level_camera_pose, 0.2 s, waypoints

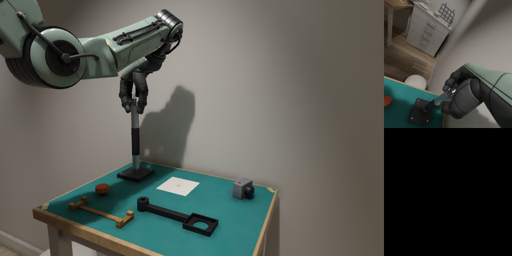R -174 118 796, 1 100 0, -76 0 65, 25, tips 20 34 148, 31 78 150, 8 78 149, -14 49 79. Camera 347, 1 22 98, 100 -3 0
R456529449501600500424500565025t500500500i500500500m500500500r500500500

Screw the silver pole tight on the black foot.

R456529449500600500409499540018t500503500i500496500m500497500
